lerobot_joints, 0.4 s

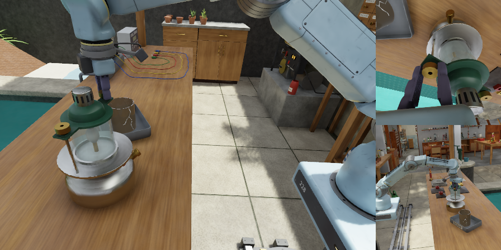R joints 24 50 30 59 -50 90 -63, 698 -117 236, 1 0 -100, -62 78 0, 25. Torso joints 577. Base. Camera 504 343 460, -1 -84 -55, -100 -2 5
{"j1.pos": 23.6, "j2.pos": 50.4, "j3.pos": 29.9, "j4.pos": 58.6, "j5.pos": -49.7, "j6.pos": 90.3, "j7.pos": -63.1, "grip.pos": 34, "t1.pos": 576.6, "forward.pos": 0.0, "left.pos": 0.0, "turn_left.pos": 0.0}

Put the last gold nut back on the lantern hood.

{"j1.pos": 18.4, "j2.pos": 51.0, "j3.pos": 19.5, "j4.pos": 54.3, "j5.pos": -42.6, "j6.pos": 91.5, "j7.pos": -17.5, "grip.pos": 23, "t1.pos": 576.6, "forward.pos": 0.0, "left.pos": -0.2, "turn_left.pos": 0.0}
